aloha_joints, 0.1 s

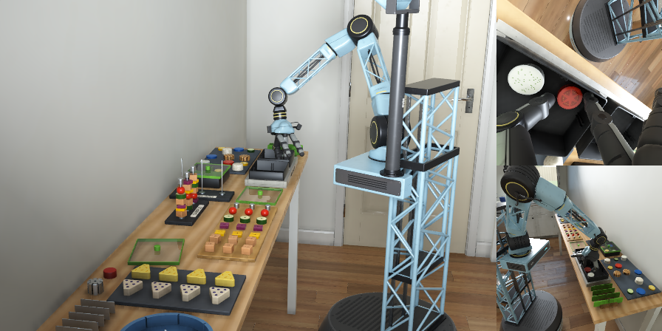R joints 45 40 59 120 -28 55 -120, 541 53 934, -25 14 -96, -83 47 29, 51, tips 0 -56 174, 30 126 155, 0 19 191, -30 126 155. Torso joints 477. Base. Camera -1099 2315 1688, 61 -75 -27, -77 -63 0
[0.782, 0.692, 1.027, 2.094, -0.482, 0.951, -2.087, 0.34, 0.000, -0.056, 0.174, 0.030, 0.126, 0.155, 0.000, 0.019, 0.191, -0.030, 0.126, 0.155, 0.477, 0.000, 0.000, 0.000]

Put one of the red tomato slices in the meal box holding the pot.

[0.784, 0.691, 1.030, 2.100, -0.479, 0.949, -2.085, 0.29, 0.000, -0.050, 0.175, 0.030, 0.126, 0.155, 0.000, 0.024, 0.191, -0.030, 0.126, 0.155, 0.477, 0.000, 0.000, 0.000]
